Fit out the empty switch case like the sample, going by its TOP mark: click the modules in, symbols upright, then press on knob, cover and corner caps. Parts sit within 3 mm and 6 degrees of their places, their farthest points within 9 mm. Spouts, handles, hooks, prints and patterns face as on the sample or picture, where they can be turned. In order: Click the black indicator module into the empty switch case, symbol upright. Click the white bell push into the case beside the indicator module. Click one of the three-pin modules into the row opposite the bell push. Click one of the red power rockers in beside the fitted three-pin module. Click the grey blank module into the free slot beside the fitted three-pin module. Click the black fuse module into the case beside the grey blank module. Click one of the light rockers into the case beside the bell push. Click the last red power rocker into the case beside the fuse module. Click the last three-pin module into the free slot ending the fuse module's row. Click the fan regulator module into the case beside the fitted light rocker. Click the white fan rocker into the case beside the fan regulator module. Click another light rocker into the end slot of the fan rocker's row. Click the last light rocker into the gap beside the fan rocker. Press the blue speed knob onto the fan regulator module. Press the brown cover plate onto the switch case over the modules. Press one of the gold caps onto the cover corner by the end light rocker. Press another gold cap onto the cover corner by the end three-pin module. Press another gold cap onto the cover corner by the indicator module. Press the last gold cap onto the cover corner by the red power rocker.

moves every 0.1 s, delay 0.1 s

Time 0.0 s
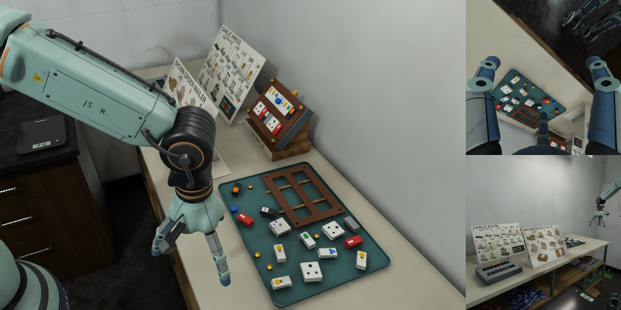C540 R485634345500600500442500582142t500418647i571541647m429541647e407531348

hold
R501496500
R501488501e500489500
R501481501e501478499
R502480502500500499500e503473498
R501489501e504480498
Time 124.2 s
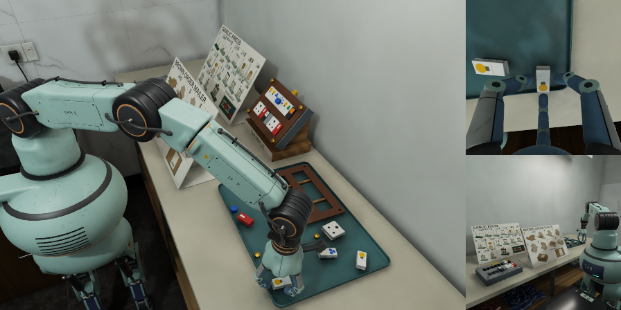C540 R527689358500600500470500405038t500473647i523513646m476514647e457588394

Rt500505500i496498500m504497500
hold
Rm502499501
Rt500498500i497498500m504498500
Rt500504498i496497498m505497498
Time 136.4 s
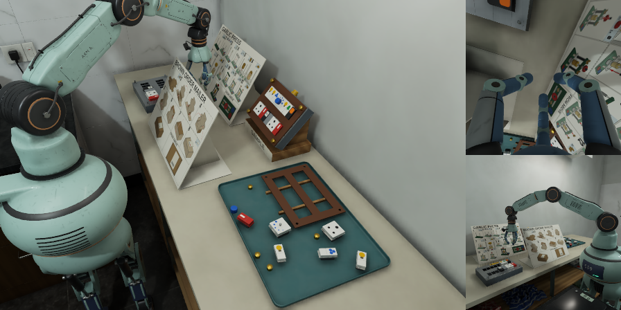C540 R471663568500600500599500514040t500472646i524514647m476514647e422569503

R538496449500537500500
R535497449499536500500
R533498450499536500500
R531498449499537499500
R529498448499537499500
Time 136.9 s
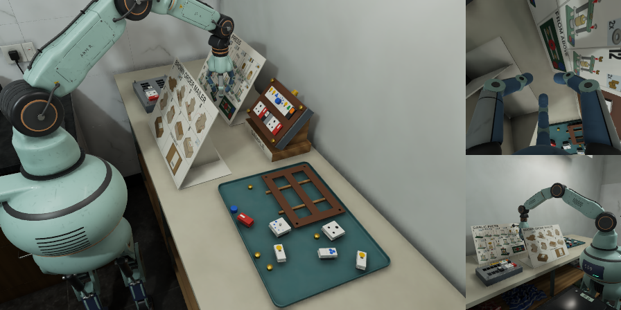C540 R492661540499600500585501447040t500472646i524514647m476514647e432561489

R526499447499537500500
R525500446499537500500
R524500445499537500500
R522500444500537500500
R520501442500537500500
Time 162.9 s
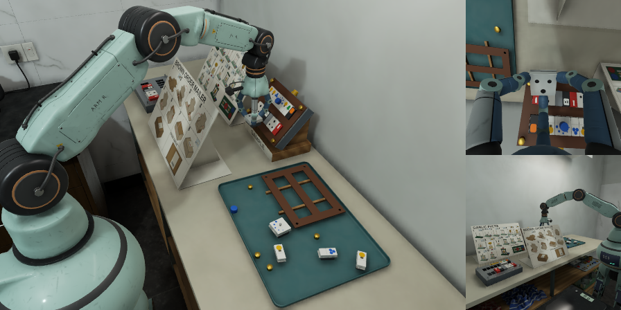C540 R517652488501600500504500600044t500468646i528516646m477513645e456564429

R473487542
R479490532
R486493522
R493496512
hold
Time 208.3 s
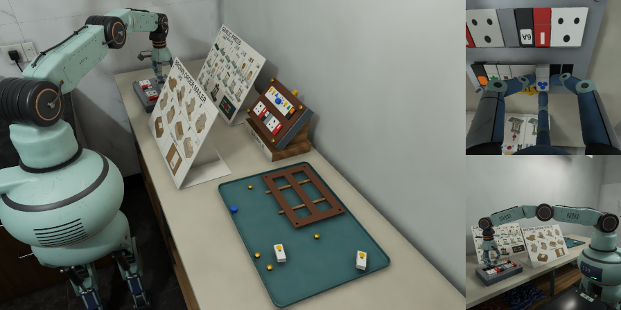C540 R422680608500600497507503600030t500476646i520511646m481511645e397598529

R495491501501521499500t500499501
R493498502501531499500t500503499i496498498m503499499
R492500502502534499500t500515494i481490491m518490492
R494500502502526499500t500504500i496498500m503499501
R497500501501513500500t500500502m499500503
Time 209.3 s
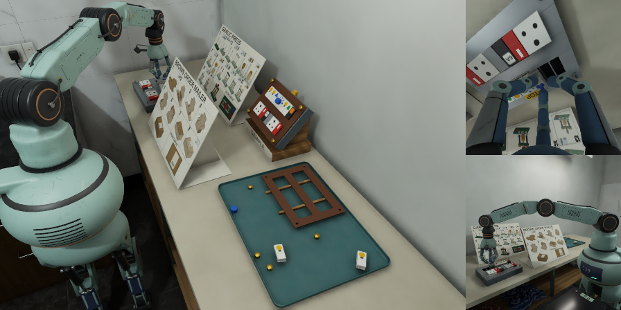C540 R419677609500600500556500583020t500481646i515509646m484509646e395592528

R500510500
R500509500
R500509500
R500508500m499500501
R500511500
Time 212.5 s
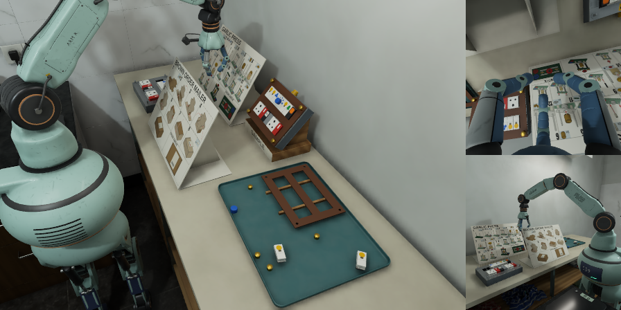C540 R484640543499600504533497594039t500472647i524514647m476514646e420548488

R526496440500494500500
R525498439500494500500
R524500438500494500500
R523502437500494500500
R523504437500495500500
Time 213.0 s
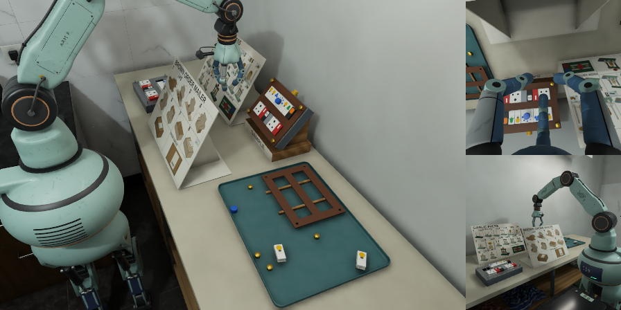C540 R498638510498600505521496598039t500472647i524514647m476514646e425542473

R522505438500495499500
R520507438500494499500
R519509438500494500500
R519511438500495500500
R519513437500495500500
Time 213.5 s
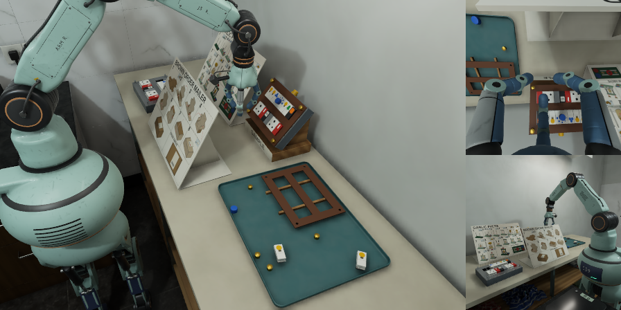C540 R509641475498600506511494599039t500472647i524514647m476514646e432542458

R518514437500495500500
R517516438500495500500
R516517439500495499500
R516519438500495499500
R516520439500496499500
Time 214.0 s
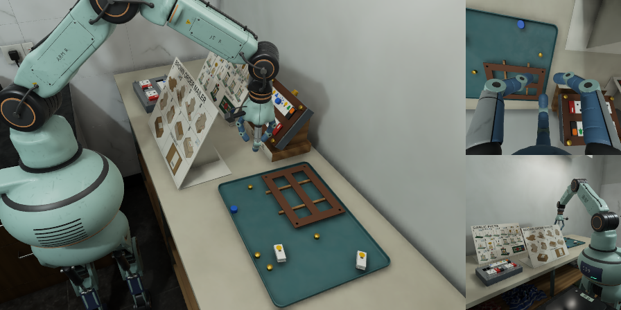C540 R518649441497600507501493600039t500472647i524514647m476514646e441548442

R516522439500496499500
R515524440500496500500
R514526441500497500500
R514528442500497499500
R513529442
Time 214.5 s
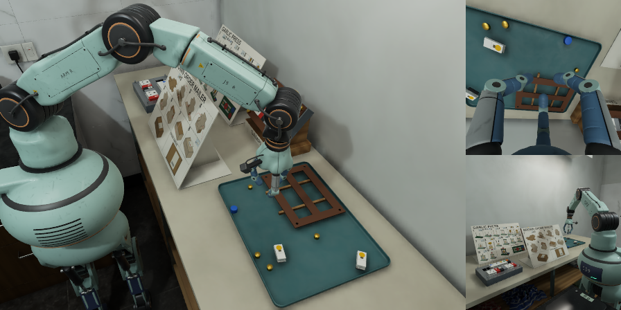C540 R526661408496600508494492599039t500472647i524514647m476514646e450564424

R512530447
R510529454
R508524465499499499500
R506518476
R503511487
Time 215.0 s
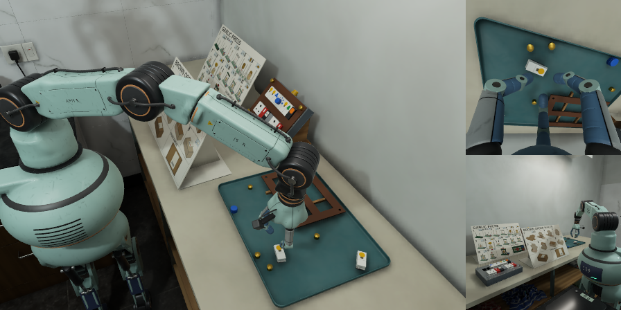C540 R531677381496600508491492599039t500472647i524514647m476514646e456588408

R501505496
hold
hold
hold
hold
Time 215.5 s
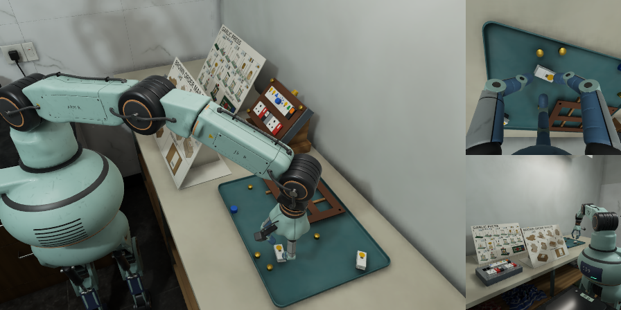C540 R532680378497600507491492599039t500472647i524514647m476514646e456593406

R500503500
R500507500501499501500
R499513500501498501500
R499517500500498500500
R499516500500498500500
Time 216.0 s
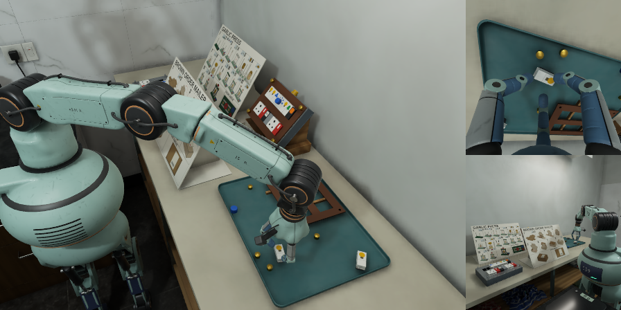C540 R531684378496600508489491599039t500472647i524514647m476514646e457596405

R499514500
R500510500
R500506500
hold
hold
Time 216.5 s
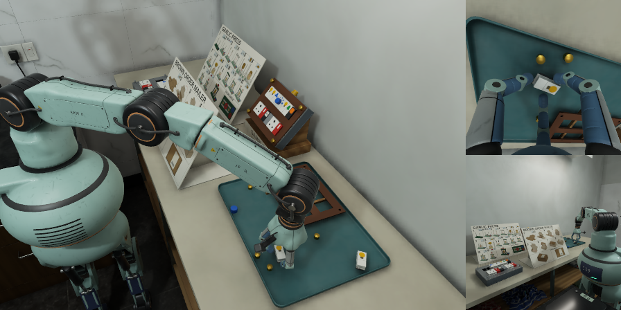C540 R531689378496600508488491599039t500472647i524514647m476514646e457600405

Rt500506500i495497500m505497500
Rt500503500i498499500m501499500
Rt500506498i492495497m507496497
Rt500505500i496497500m504498500
hold
Rt500503501i498499502
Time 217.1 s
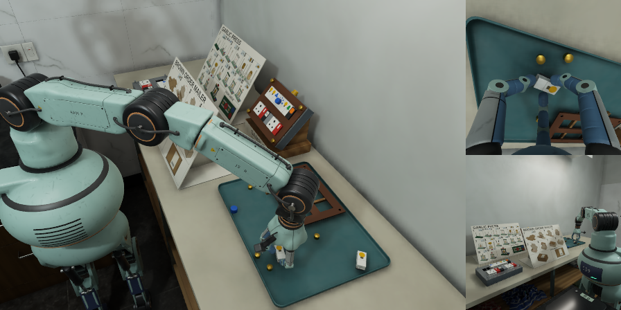C540 R531689378496600508488491599026t500479646i518510645m481511645e457600405

R500501500t500498500i496498500m503498500
Rt500502499i498499499m502499499
Rt500508497i491495495m508495496
Rt500514494i485492491m515492492
Rt500514494i482490490m517490491
Rt500509496i488494494m512493494
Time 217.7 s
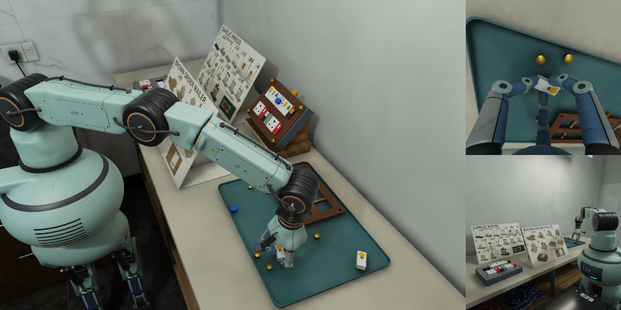C540 R531689378496600508488491599021t500482646i516509646m483510646e457600405

hold
Rm512494495
hold
R500498500
R500490500
R498481501
R486473507500501500500
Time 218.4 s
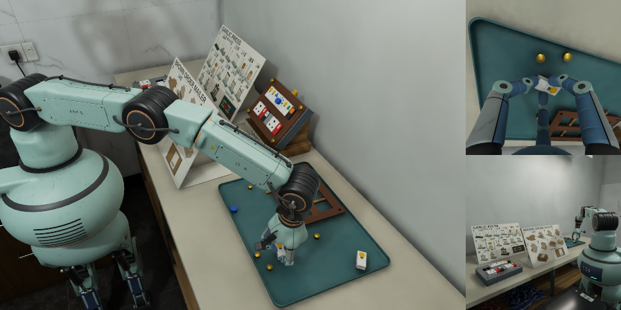C540 R531686378496600508488491599021t500483646i516509646m483510646e457599405

R472468514500503500500
R460466524500505500500i488494494m514494493
R453467532500506500500t500510495i486493493m515493492
R451469538500506501500t500512495i484492492m517492491
R452470541500507501500t500512494i483491491m517491491
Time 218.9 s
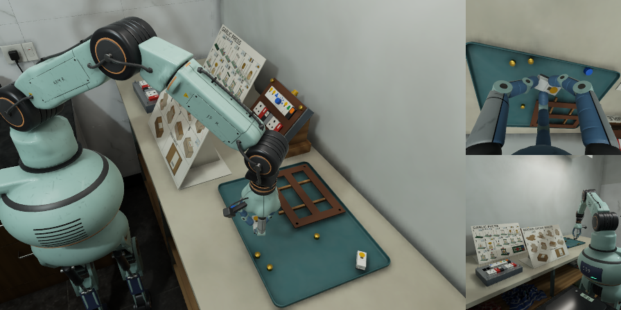C540 R513670389498600508495492600020t500483646i516509646m483510646e448564412

R454471543500508501500
R455473545500508501500
R456474547500508501500
R457475549500509501500
R459477551501509501500
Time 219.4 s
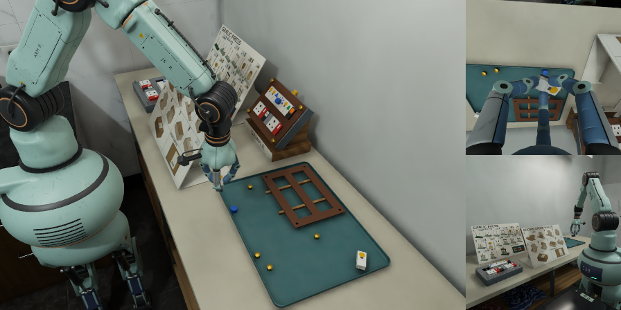C540 R489654414499600507510493599020t500483645i516509646m483510646e428537428

R461479551501510501500
R461481553501510501500
R462482555501510501500
R463484555501511501500
R465485556501511501500i482492491m518491491
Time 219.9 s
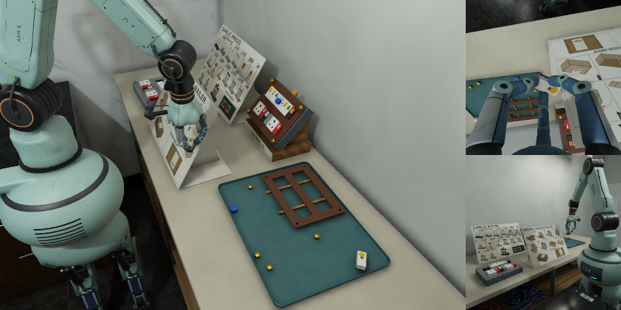C540 R468644442501600507528493596020t500483645i516509646m483510646e405523444

R466487558501511501500
R467489559501511501500
R468491560501511501500
R469492560501511501500
R470494561502511501500
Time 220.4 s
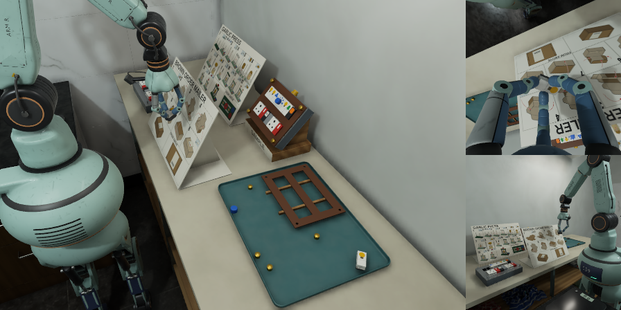C540 R450637474503600507547493588020t500483645i516509646m484510646e385518451

R471496563502511501500
R473499564501511501500
R474501565501511501500
R475503565502511500500
R476505565502511500500
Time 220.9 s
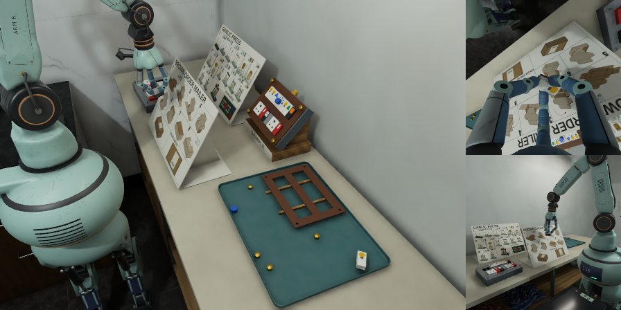C540 R435637508504600507564492576020t500483645i516509646m484510646e380519457

R477507566502510501500
R478509567502510501500t500511495i482493490m518492490
R480512567502510500500
R482514566501509500500
R483516567501509500500
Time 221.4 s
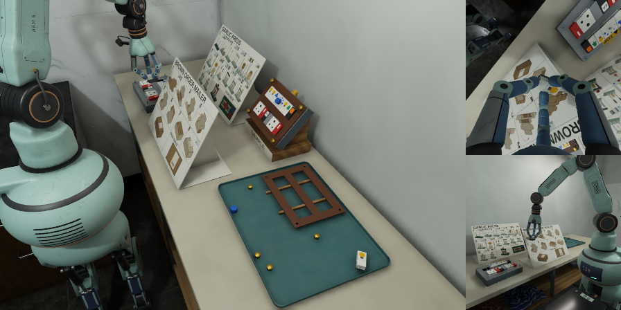C540 R423642542506600507577490563020t500484645i516510646m484511646e384525475

R484518567502509500500
R485521567502508500500
R486523565502507500500
R488526565502507500500
R490528565501506500500
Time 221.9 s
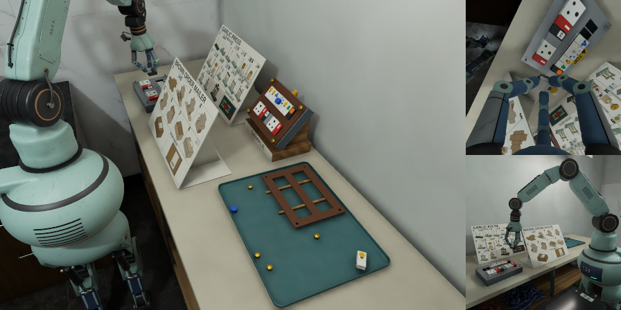C540 R415652577508599507586490550020t500484645i516510646m484511646e387540500

R493531564501505500500
R495533562502504500500
R497533556
R499531548
R502525535
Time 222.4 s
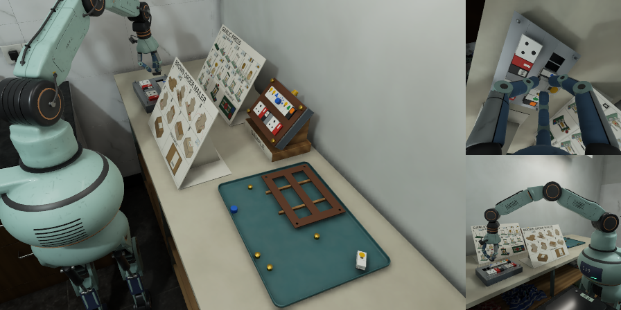C540 R413669608508599507589490544020t500484645i516510646m484511646e388570523

R503519522
R502511511t500508496i484495492m517493491
R500504504t500506498i486496494m514495493
hold
hold
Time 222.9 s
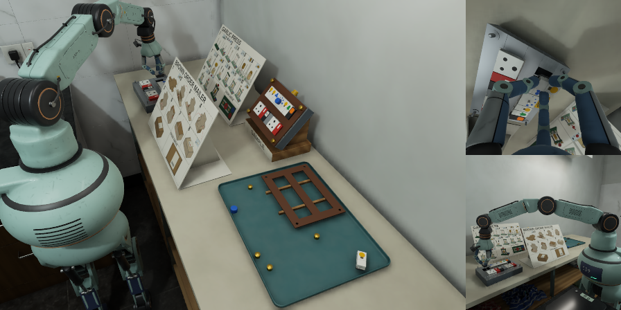C540 R413675616508599508589489544021t500483646i516510646m484511646e389589529

hold
R500501500
R499502500501501499500
R497503500502501499500
R497504500502500499500
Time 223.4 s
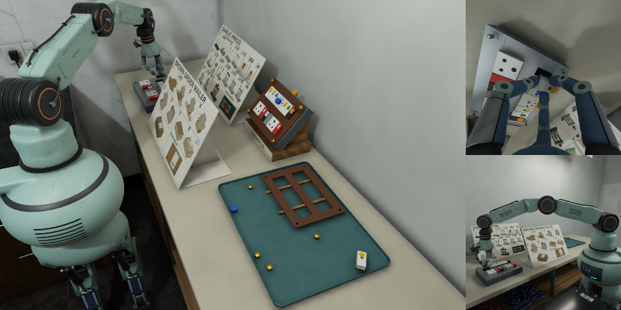C540 R413676616509599509589488543021t500483646i516510647m484511646e389588529

R498507500502500499500
R499509500
R500509500
R500508500
R500507500
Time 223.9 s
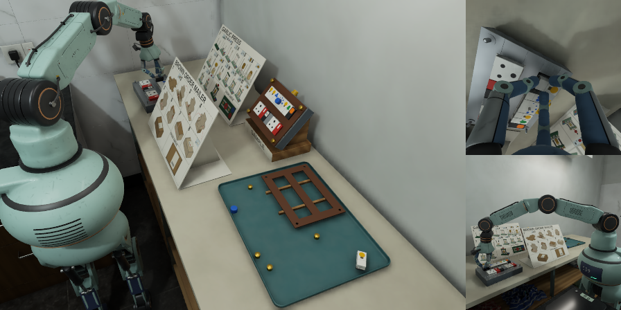C540 R412680616510599511589486543021t500483646i516510647m484511646e388587529

R500504500
R501502500
Rt500508496i483495491m515493492
Rt500507497i484496492m514494493
Rt500509496i483495491m516493492
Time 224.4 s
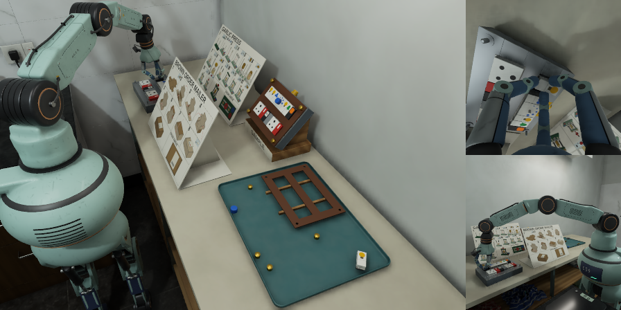C540 R412681616510599512589486543020t500483646i516510646m484511646e388588529

Rt500507497i486496494m513495494
Rt500502499i495499498m505498498
Rt500499500i501501500m499501500
Rt500497500i503502500m497502500
Rt500495500i504503500m496503500
Rt500492500i505503500m494503500
Rt500494500
Rm498500501
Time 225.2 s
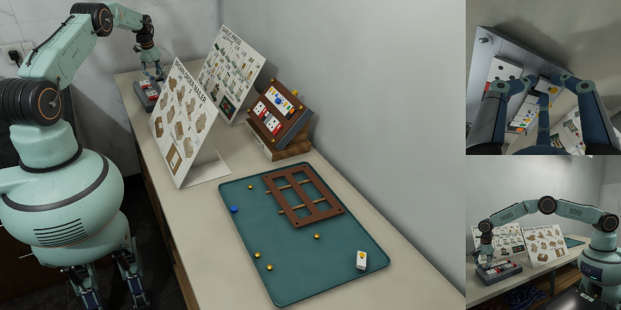C540 R412682616510599511589486543031t500477646i520512646m479513646e388588529

R499498500m500499501
R499489500
R500481500500502500500
R503485500499510502500
R505495499498518504500t500504500i497498500m504498500
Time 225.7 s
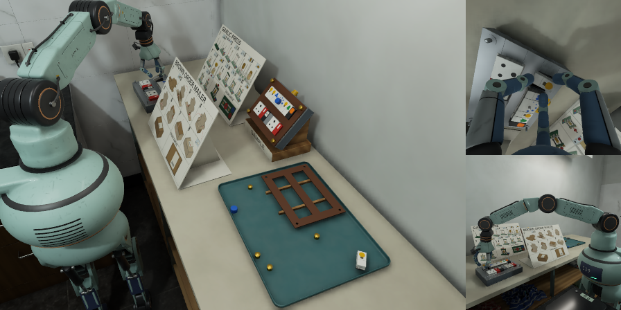C540 R412677616510599512590486542036t500474646i522513646m477513647e388586529

R506500499498522505500
R506501499498523505500t500502499i496497498m505497498
R506500499498522505500t500513494i482490491m518489490
R505500499498521504500t500504499i494497498m506496498
R504500499498513503500t500513495i484491492m516491492
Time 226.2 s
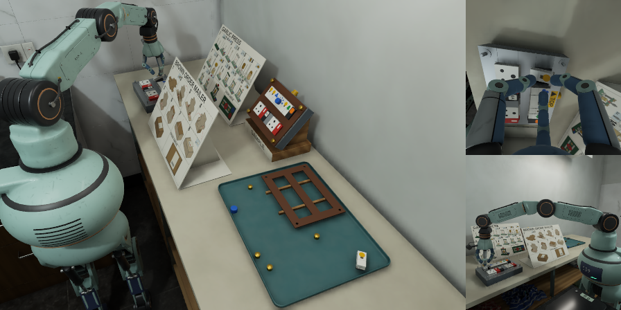C540 R415676616505600505600495505022t500480645i516509644m485509644e392593530

R501500500499505501500t500497502i502501502m498502502
Rt500510496i487493493m512493493
R499501500t500492504i510506506m489507506
R500506500t500493504
R500510500
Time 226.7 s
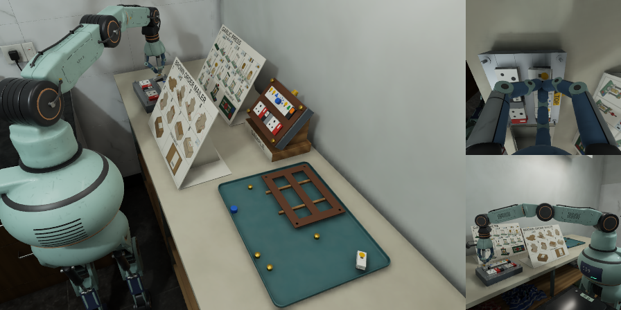C540 R416676615503600503600497493001t500489642i507503641m493503641e393598530

R500511500
R500510500
R500509500
R500509500i502501501
R500509501i503501501
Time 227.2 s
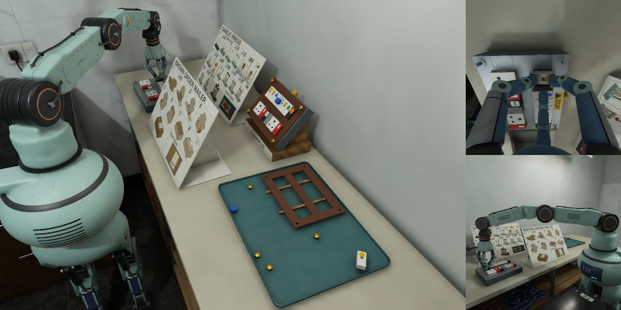C540 R416680615503600503600497493022t500480646i516509646m483510646e393600530

R501511500
R501514500i504501502
R501516500
Rm501499499
R501512500t500504499i496496498m507496497
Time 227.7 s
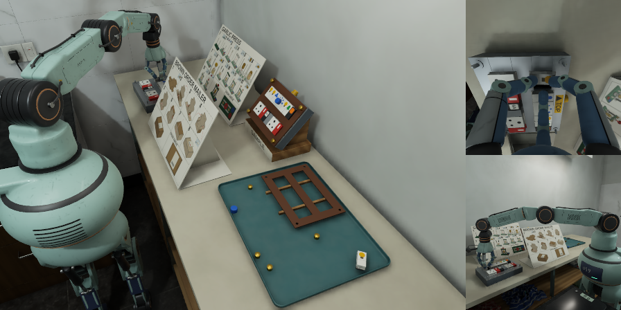C540 R416682615503600504600497493022t500482645i515510645m483510646e393602531

Rt500508497i490492494m513492493
Rt500511495i485490491m516491491
R503509500t500509497i489493494m511493494
R503501500t500491506i510506506m489506506
R504492499t500486507
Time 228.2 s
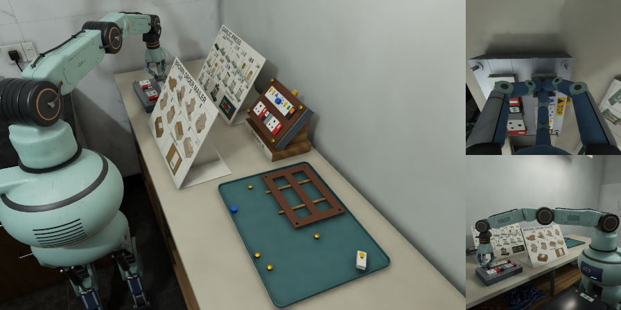C540 R415683615502600503600498493000t500490641i507503640m494502640e393603531

R511481494t500485507
R521473487t500487503i508505502m491506502
R534475477t500493499i508505500m491506500
R544484468t500497498
R548490463m496503500
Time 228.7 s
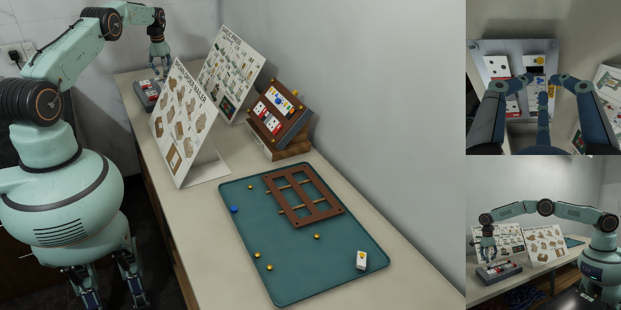C540 R424674610503600503600497493033t500472648i520511647m480511646e397589527

R547494461
R547497460
R546498460
R546499458
R545500458
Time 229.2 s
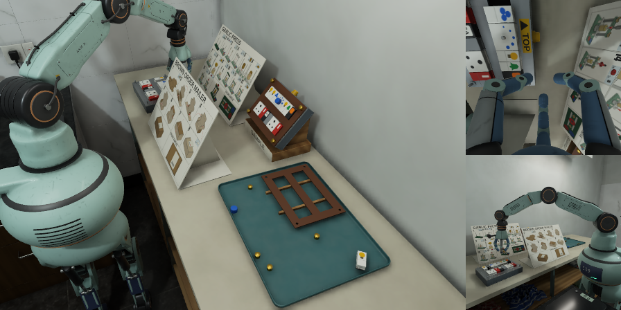C540 R450671589503600504600497493040t500472646i524514646m476514646e409572516

R544501458
R542502459
R537502464
R530501471
R521501480
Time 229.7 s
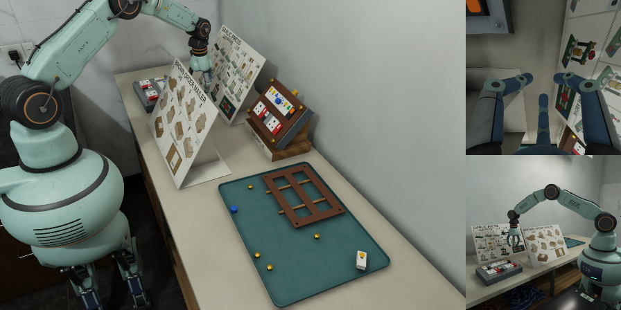C540 R473671566503600504600498493040t500472646i524514646m476514646e420566506

R513501487
R506501494
R502500498
hold
hold
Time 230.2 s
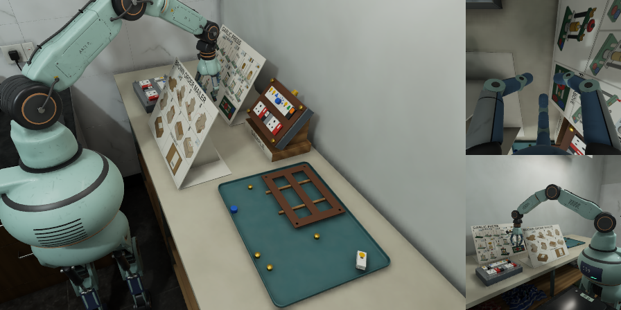C540 R479671560503600503600497493040t500472646i524514646m476514646e424566503

B499500500
B495499500
B487499500
B477498500
B467497500
B458496500
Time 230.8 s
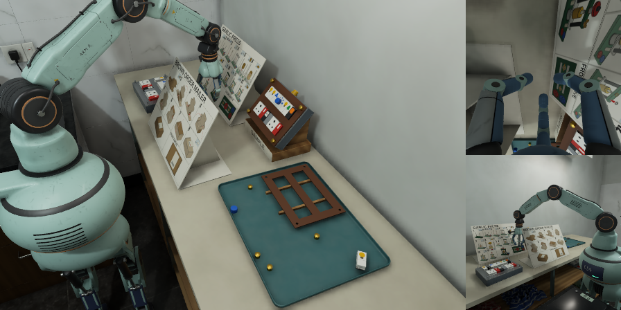C540 R482671554503600503600497493040t500472646i524514646m476514646e426566498

B451496500
B445495500
B440494501
B436494501
B433494500
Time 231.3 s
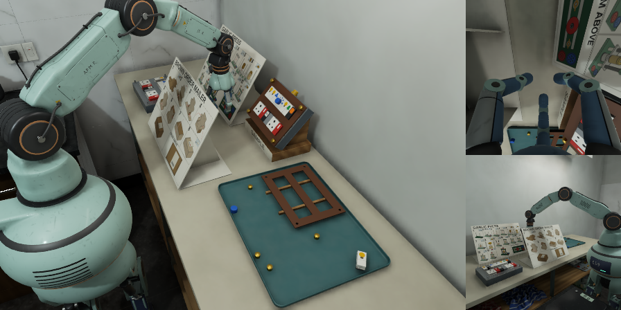C540 R493671527503600503600497493040t500472646i524514646m476514646e437566473

B431494500
B432494500
B434494500
B436494500
B440494500
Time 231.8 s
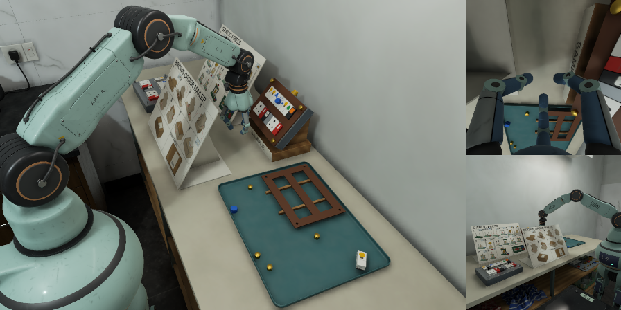C540 R508671493503600503600497493040t500472646i524514646m476514646e451566439

B446495500
B453496500
B460496501
B469497501
B478498500
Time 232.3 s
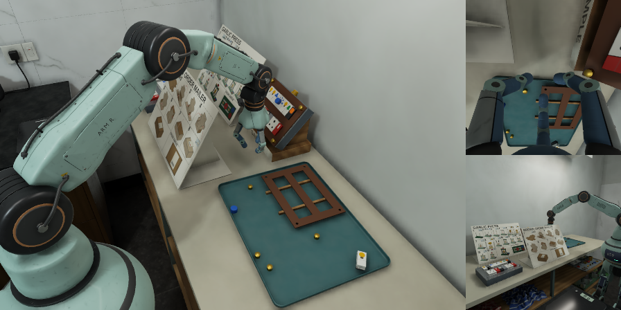C540 R518671469503600503600497493040t500472646i524514646m476514646e462566413

B487499499
hold
hold
hold
hold
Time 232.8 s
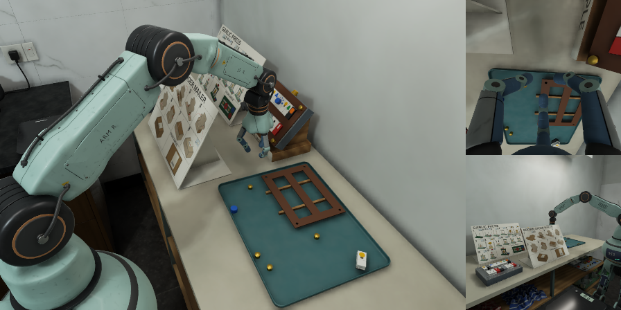C540 R520671465503600503600497493040t500472646i524514646m476514646e465566407

hold
hold
hold
R504501494500498500500
R510501485500496500500
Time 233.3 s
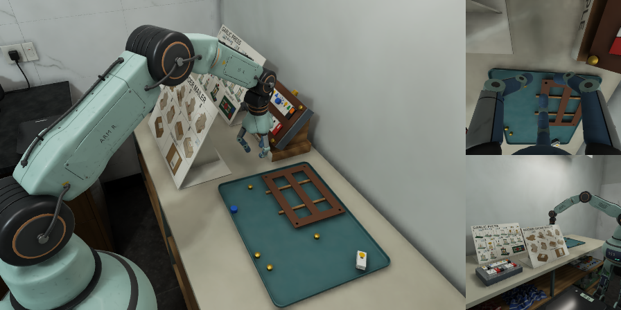C540 R520671464503600503600497494040t500472646i524514646m476514646e465566407

R519501473500493500500
R526502463499488500500
R531503454499483500500
R534503450499479500500
R536503448499475500500
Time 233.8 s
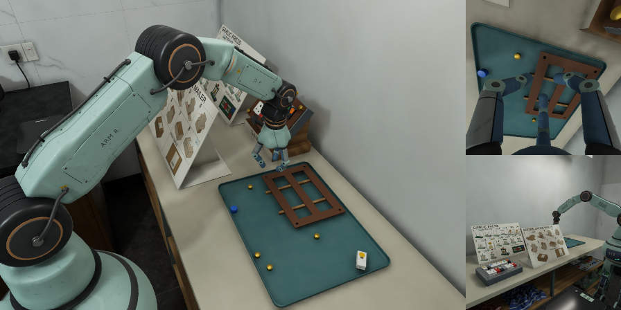C540 R533672445502600503599497516040t500472646i524514646m476514646e471564400

R537503447498473500500
R536503448498472499500
R536503448499471499500
R536504448499472500500
R537504448498472500500
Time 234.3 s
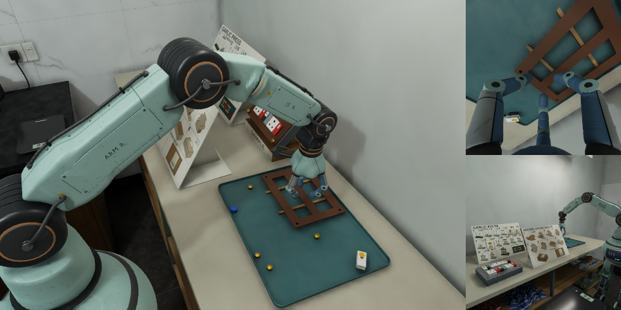C540 R553674417501600502578498562040t500472646i524514646m476514646e482565386

R537505448498473500500
R537504448499475500500
R536505447499477500500
R534505449499481500500
R531506455500487500500
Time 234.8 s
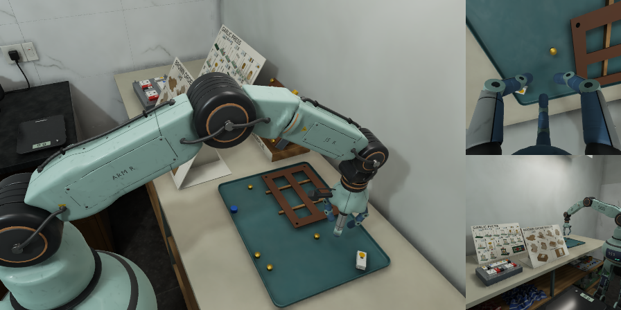C540 R572677388500600500542500591040t500472646i524514646m476514646e494574371

R526506463500492499500
R517506474
R510505484
R505503493
hold
